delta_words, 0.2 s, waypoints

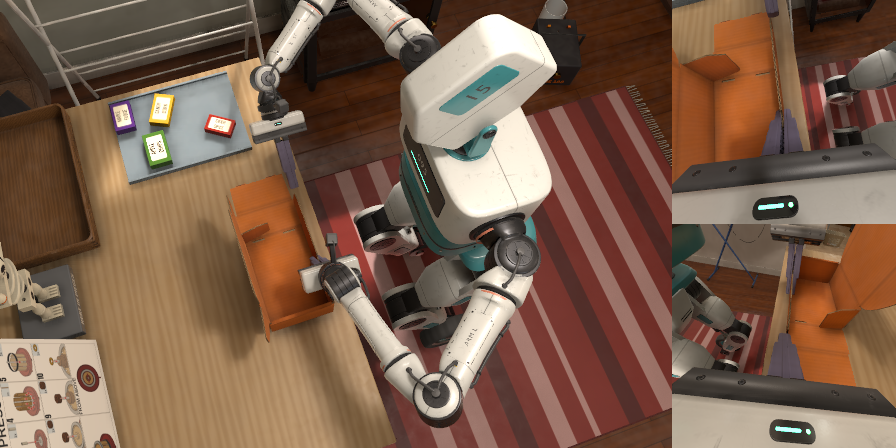R -52 1536 687, 26 58 -78, -95 -1 -32, 0. L 8 1564 493, -20 86 46, 94 5 33, 3. Base. Camera 1588, 3 93 35, 100 -4 0

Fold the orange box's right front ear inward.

R right 19 down 11 near 22 tipaway 0 open 1 L right 0 tipaway 0 close 3 B500500500
